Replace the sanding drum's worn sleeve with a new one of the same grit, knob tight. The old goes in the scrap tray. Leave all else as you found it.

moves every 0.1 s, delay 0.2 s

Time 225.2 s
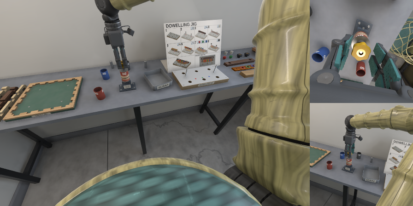C547 R461567388500600500526500404049e569483344

hold
hold
hold
R500500500500498500500
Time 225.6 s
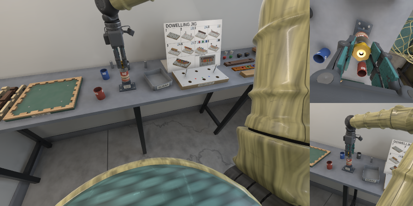C547 R461567388500600500526500403034e569482344

R500500500500485500500
R500500500499468500500
R500499500499455500500
R500499499500447500500
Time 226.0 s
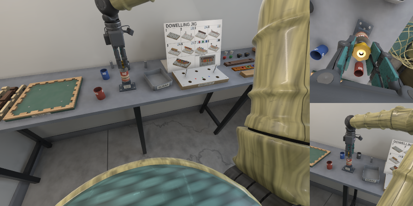C547 R461567388500600500548500412034e571485346

R499499499500444500500
R499499499499444500500e509527519
R499499499499443500500
R500499499499444501500
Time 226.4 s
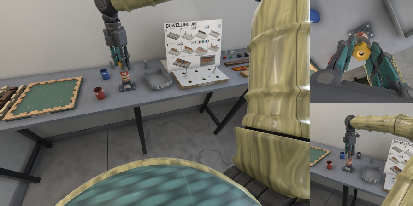C547 R461567388501600501596500473034e575495354

R500499499499444501500
R499499499499445500500
R499499499499447500500
R499499499499447500500
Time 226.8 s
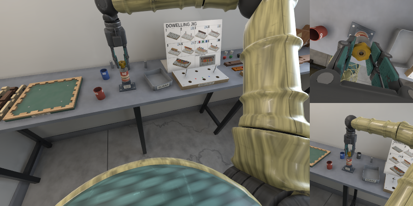C547 R461567388500600500585499553034e577505359

R499499499499446500500e503523512
R499499499499446501500
R499499499499447501500
R499499499500446500500
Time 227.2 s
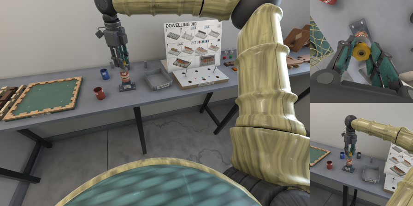C547 R461567388500600500522500597034e578514364

R499499499499446500500
R499499500499446500500
R499499499499446500500e500519508
R499499500499447500500
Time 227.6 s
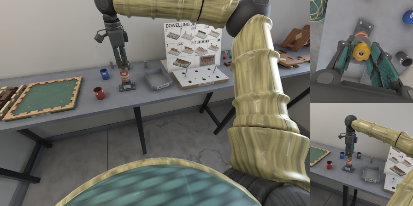C547 R461567388500600500445500584034e578520367

R499499500499446500500
R499498500499447500500
R499498500499446500500
R499497500499446500500e498516506
